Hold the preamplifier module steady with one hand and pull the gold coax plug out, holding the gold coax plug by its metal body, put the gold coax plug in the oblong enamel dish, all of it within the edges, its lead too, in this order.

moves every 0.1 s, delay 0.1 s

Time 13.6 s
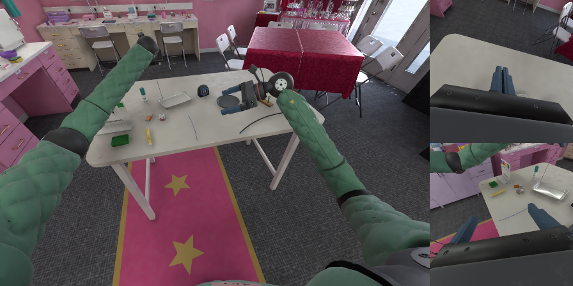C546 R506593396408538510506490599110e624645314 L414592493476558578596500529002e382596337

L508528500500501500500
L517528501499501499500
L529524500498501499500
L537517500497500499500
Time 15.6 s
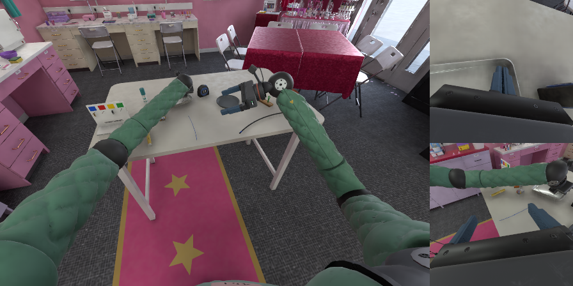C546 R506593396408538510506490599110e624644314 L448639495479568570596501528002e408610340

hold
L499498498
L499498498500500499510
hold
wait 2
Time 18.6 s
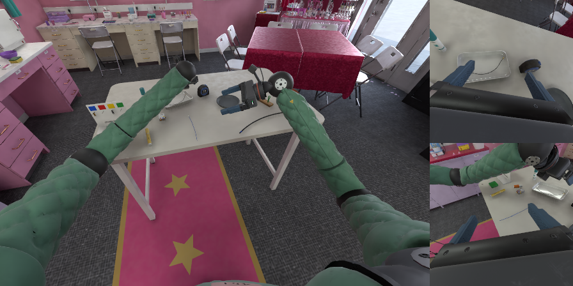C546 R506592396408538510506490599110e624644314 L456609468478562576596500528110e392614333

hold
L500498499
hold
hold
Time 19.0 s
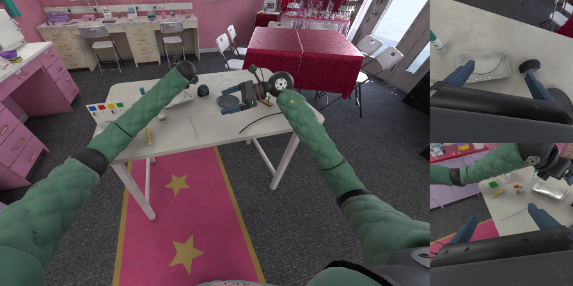C546 R506592396408538510506490599110e624644314 L456609468478562576596500528110e392614334

hold
hold
hold
hold
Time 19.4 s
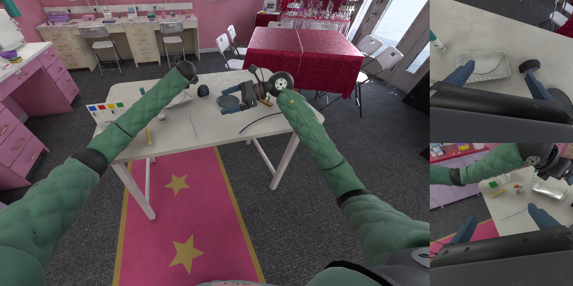C546 R506592396408538510506490599110e624644314 L456609468478562576596500528110e392614334

hold
hold
hold
hold
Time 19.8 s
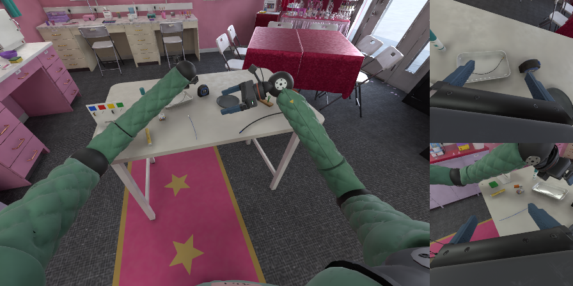C546 R506592396408538510506490599110e624644314 L456609468478562576596500528110e392614334

hold
hold
hold
hold
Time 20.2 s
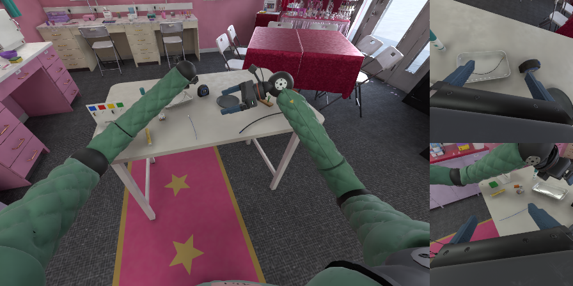C546 R506592396408538510506490599110e624644314 L456609468478562576596500528110e392614334

hold
hold
hold
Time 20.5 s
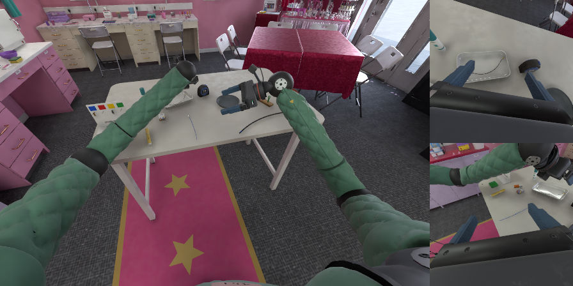C546 R506592396408538510506490599110e624644314 L456609468478562576596500528110e392614334

hold
hold
hold
hold
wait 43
done
